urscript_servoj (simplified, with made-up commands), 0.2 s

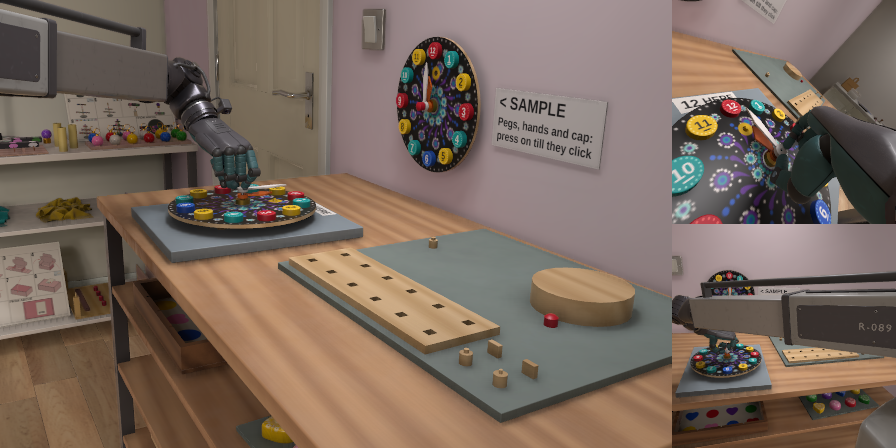R joints -39 82 265 -41 -101 116, 677 329 66, 7 -14 -99, 21 -97 15, 0, tips 18 36 104, 19 61 105, 7 32 70, -8 29 65, -17 31 57. Torso joints 705. Base. Camera 137 -738 350, 55 79 -27, 82 -57 2
servoj([-0.6729, 1.4259, 0.265, -0.7239, -1.7592, 2.0280])
rq_move(255)
set_thumb([0.018, 0.036, 0.104])
set_index([0.019, 0.061, 0.105])
set_middle([0.007, 0.032, 0.070])
set_ring([-0.008, 0.029, 0.065])
set_little([-0.017, 0.031, 0.057])
set_torso([0.705])
set_base([0.000, 0.000, 0.0000])

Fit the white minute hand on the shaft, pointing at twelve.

servoj([-0.6715, 1.4295, 0.264, -0.7243, -1.7611, 2.0249])
rq_move(254)
set_thumb([0.018, 0.044, 0.100])
set_index([0.020, 0.052, 0.100])
set_ring([-0.008, 0.028, 0.063])
set_little([-0.016, 0.031, 0.057])
set_base([0.000, 0.000, 0.0002])
